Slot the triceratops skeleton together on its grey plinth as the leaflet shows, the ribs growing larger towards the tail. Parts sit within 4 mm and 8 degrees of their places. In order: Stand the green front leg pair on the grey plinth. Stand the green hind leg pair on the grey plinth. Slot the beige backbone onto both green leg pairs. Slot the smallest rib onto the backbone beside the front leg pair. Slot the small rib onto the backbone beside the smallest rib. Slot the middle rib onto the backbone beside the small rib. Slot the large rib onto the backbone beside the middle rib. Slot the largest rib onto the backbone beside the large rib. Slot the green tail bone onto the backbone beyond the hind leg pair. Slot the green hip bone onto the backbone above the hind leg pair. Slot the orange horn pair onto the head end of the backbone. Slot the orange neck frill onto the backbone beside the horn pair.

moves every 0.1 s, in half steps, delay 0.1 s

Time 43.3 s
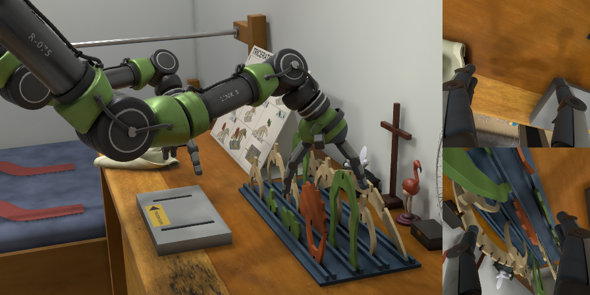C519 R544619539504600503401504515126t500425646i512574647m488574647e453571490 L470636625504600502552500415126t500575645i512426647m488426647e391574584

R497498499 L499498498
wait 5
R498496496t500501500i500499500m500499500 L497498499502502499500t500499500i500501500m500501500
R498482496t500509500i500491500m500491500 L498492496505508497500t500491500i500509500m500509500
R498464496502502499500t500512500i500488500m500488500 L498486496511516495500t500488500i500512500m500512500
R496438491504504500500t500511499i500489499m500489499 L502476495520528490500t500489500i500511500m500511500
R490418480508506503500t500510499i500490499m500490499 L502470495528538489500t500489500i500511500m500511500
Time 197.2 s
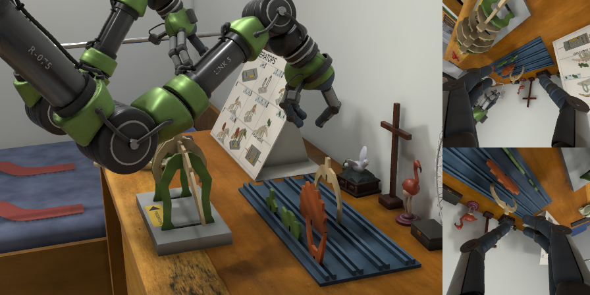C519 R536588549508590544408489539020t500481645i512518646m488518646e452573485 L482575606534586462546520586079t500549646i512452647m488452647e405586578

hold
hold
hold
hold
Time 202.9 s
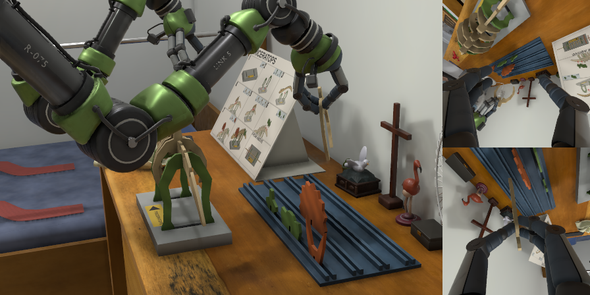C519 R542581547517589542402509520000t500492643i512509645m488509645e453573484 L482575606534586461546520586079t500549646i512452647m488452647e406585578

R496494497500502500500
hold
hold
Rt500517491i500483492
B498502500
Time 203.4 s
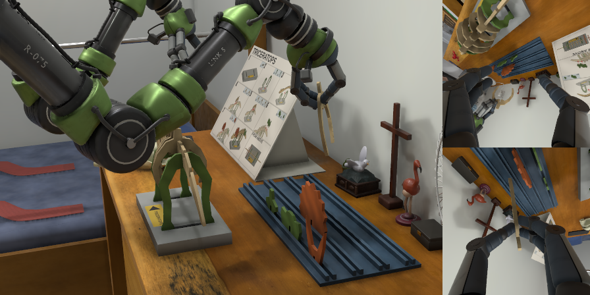C519 R542579547519589541403510523000t500492643i512509645m488509645e453573484 L483575606534586461546520586079t500549646i512452647m488452647e406585578

B492508500
B483517500
B473527500
B465534500
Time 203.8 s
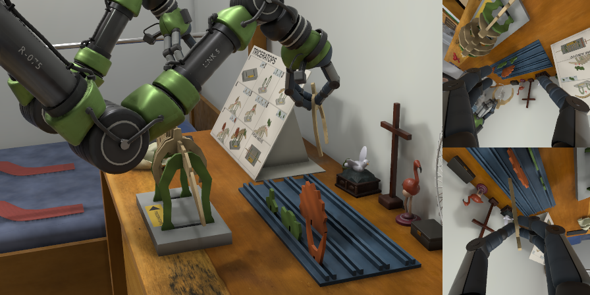C519 R538579549518589542403509523000t500492643i512509645m488509645e449573486 L478575608534586462546520586079t500549646i512452647m488452647e401586580

B460540500
B457543500
B455545499
B455544499
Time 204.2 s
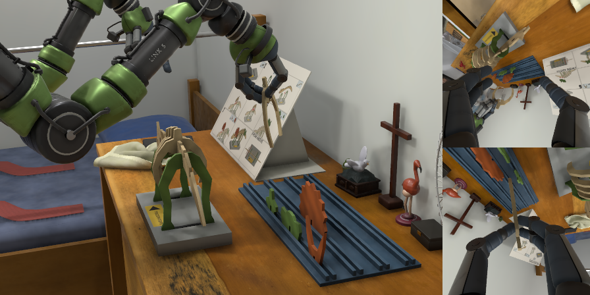C519 R511578564519589541403510523000t500492643i512509645m488509645e422573501 L451575623535586461547520586079t500549646i512452647m488452647e375586595

B458541500
B463537500
B469531500
B476524500
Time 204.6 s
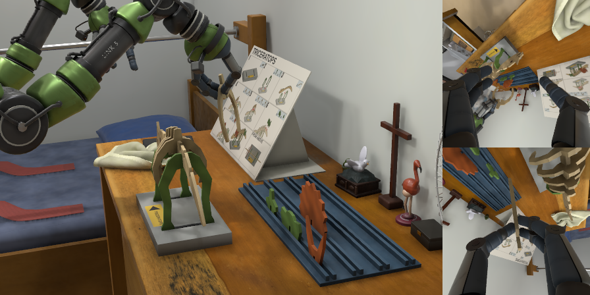C519 R493578574519589541403510523000t500492643i512509645m488509645e406573510 L433575634534586461547520586079t500549646i512452647m488452647e359585604

B484515500
hold
hold
hold
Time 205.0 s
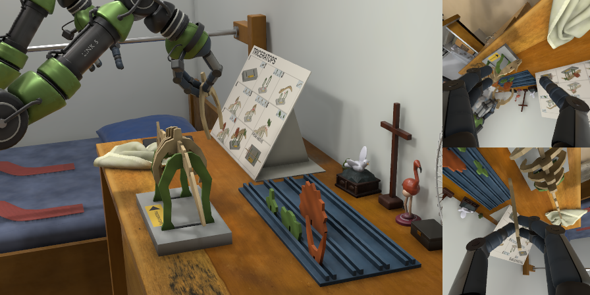C519 R485578578519589541403510523000t500492643i512509645m488509645e397573515 L426575637535585461547520586079t500549646i512452647m488452647e350585609

hold
hold
hold
hold
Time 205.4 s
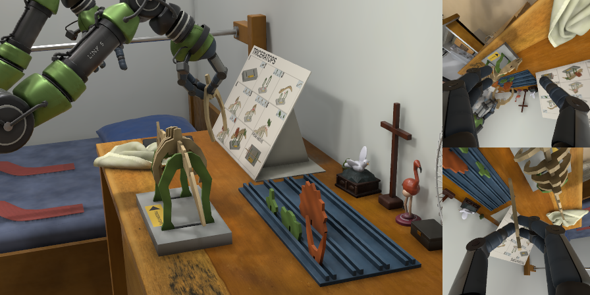C519 R487579577519589541403509523000t500492643i512509645m488509645e398573515 L428575636534586461547520586079t500549646i512452647m488452647e350585609

Rt500516492m500484493
hold
hold
hold
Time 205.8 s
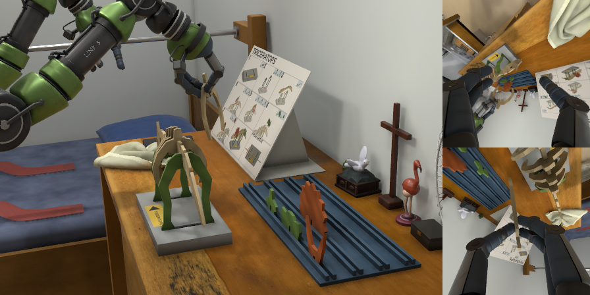C519 R486579578519589541403510523000t500492643i512509645m488509645e397573515 L427575637534586461547520586079t500549646i512452647m488452647e350585609

hold
hold
R492490493500502491500
R490480485501504479500
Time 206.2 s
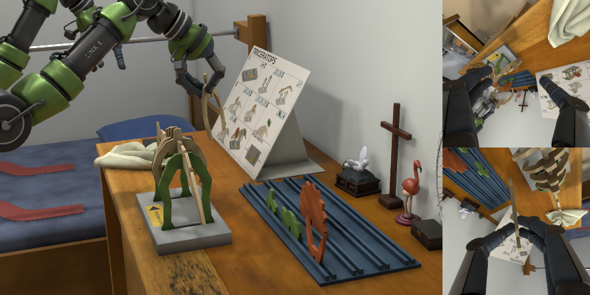C519 R486579577519589541403510523000t500492643i512509645m488509645e397573515 L427575637534586461547520586079t500549646i512452647m488452647e350585609

R483460468501512466500
R469438450502520459500
R454422427507536463500
R444418412512552479500
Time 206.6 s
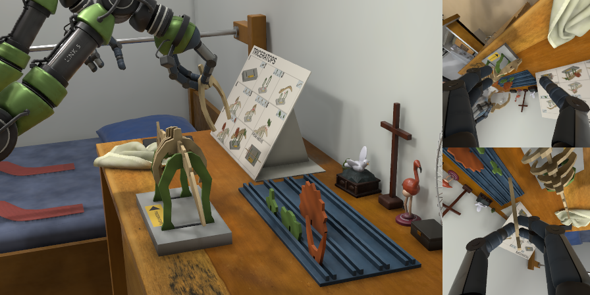C519 R484571572539583540409527531000t500492643i512509645m488509645e391578512 L427575637534586461547520586079t500549646i512452647m488452647e350585609

R442436408519562498500
R445460418524568513500
R450490433527568525500
R456514446530568530500
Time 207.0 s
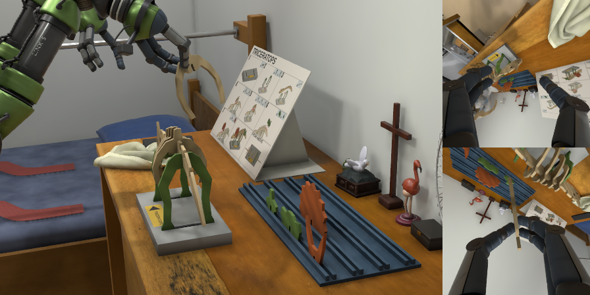C519 R475561557553578532426524563000t500492643i512509645m488509645e385581510 L427575637534586461547520586079t500549646i512452647m488452647e350585609

R461544461530568534500
R468570471527566533500
R477596480521556530500
R485610487513542523500
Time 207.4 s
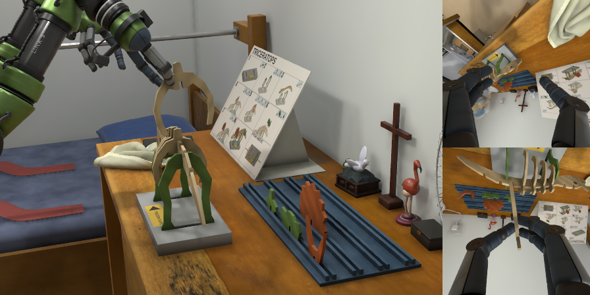C519 R469569551549583526454499589000t500492643i512509645m488509645e385581511 L427575637534586461547520586079t500549646i512452647m488452647e350585609

R493606490507528514500
R497590495502516508500
R498570496
R499552498501504502500
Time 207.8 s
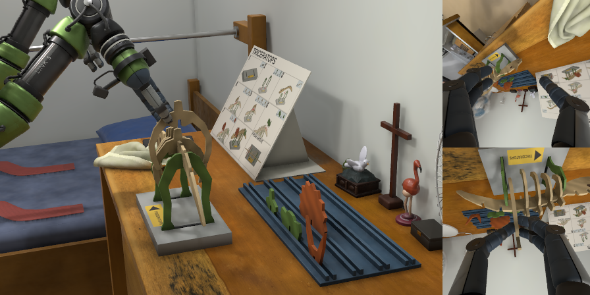C519 R468587550546586522470492595000t500492643i512509645m488509645e381584508 L427575637534586461547520586079t500549646i512452647m488452647e350585609

R496530497
R496514497
hold
hold
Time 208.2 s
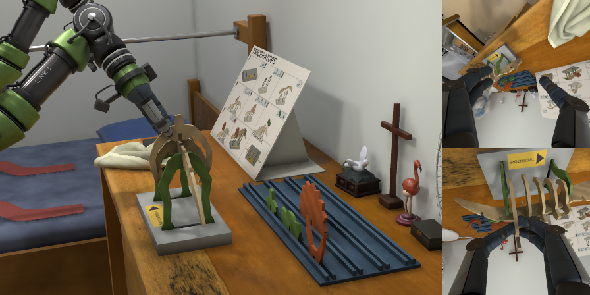C519 R468592550546586521471492595000t500492643i512509645m488509645e379585506 L427575637534586461547520586079t500549646i512452647m488452647e350585609

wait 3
R500500500500498500500t500516493i500483491m500484492
R503504501500496500500
R502510499
R499514498
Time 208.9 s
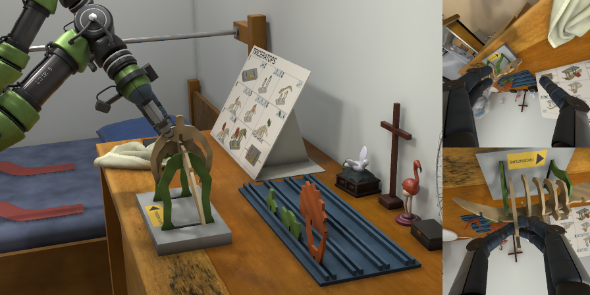C519 R468593550546586522470492595000t500491643i512509645m488509645e379585506 L427575637534586461547520586079t500549646i512452647m488452647e350585609

R498516496
R498516496
R498516496
R497518499
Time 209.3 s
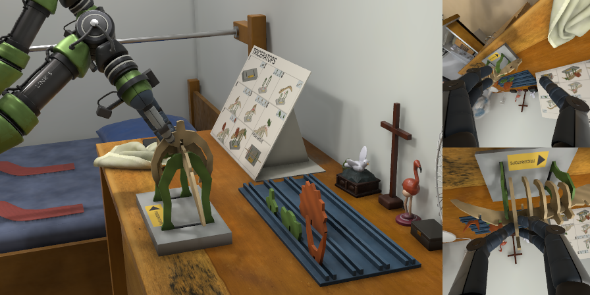C519 R468596550546586522469492595000t500491643i512509645m488509645e378585505 L427575637534586461547520586079t500549646i512452647m488452647e350585609

R499518498499500503500
R499520498499500507500
R501520497497500508500
R499520498
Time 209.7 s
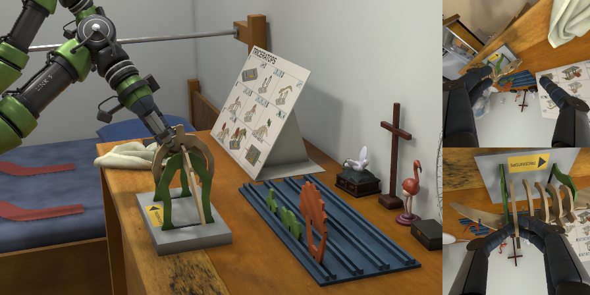C519 R468598550544587522469492595000t500491643i512509645m488509645e378585505 L427575637534586461547520586079t500549646i512452647m488452647e350585609

R499520498
R498520496
R498514496501500502500
hold
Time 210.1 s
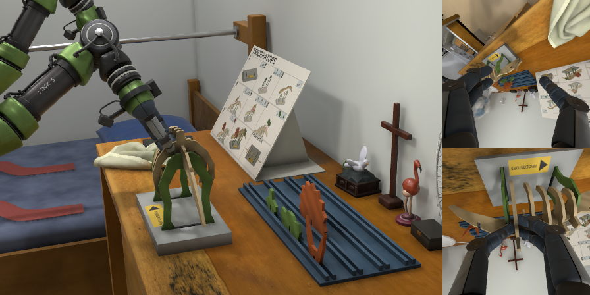C519 R468601550543588521469492595000t500491643i512509645m488509644e378586504 L427575637534586461547520586079t500549646i512452647m488452647e350585609

R498502496500500500500
R498500496501500497500
R498498496
hold
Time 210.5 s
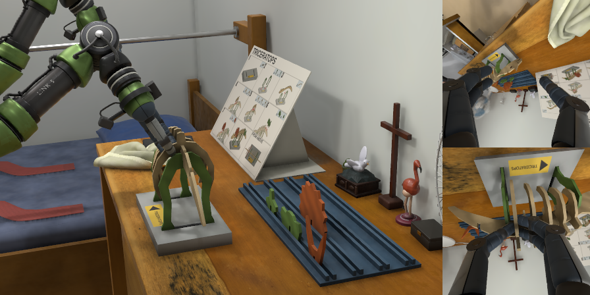C519 R468601550544587522469492595000t500491643i512509645m488509644e378586504 L427575637534586461547520586079t500549646i512452647m488452647e350585609

hold
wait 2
Rt500508496i500491496m500492496
Rt500500499i500499500m500499500
Rt500499500i500501500m500501500
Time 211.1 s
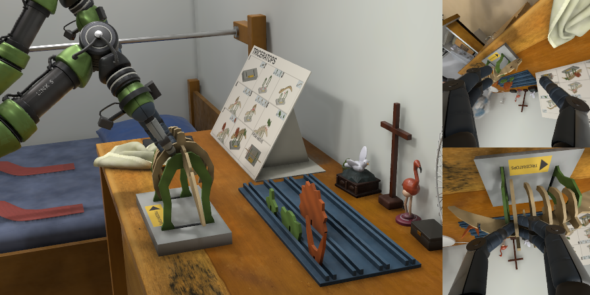C519 R468601550544587522469492595001t500491643i512509645m488509645e377586504 L427575637534586461547520586079t500549646i512452647m488452647e350585609

Rt500498500i500502500m500502500
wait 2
R499492498
R499478498
R499462498
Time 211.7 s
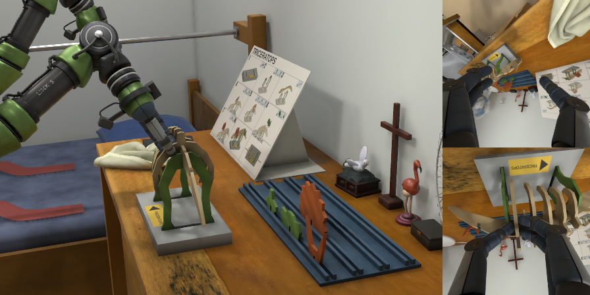C519 R468601550544587522469492595006t500489643i512511646m488511645e377586504 L427575637534586461547520586079t500549646i512452647m488452647e350585609

R496452497
R496442497500494500500t500496501i500504500m500503500
R496432500499482503500t500494501i500506500m500505501
R497434499496466506500t500494502i500506501
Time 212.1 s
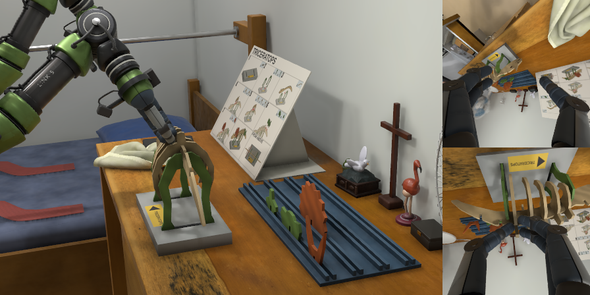C519 R468594550544587522469492595007t500488644i512512645m488512645e379585506 L427575637534586461547520586079t500549646i512452647m488452647e350585609

R500446500495450507500m500504501
R505464502495440507500t500498501
R511478504496434506500m500502501
R519490507499434507500t500499500
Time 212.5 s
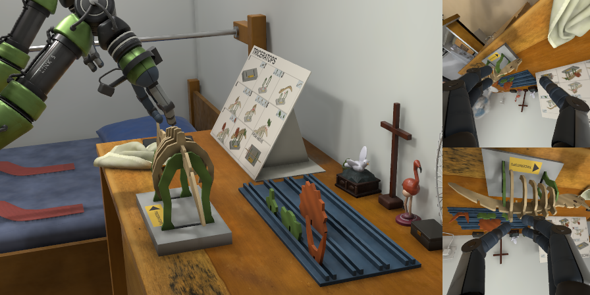C519 R468585551534589530446492584018t500482645i512517646m488517646e383583506 L427575637534586461547520586079t500549646i512452647m488452647e350585609

R524500508501440506500
R527504509503452507500
R524504508505464506500
R518502505506476504500
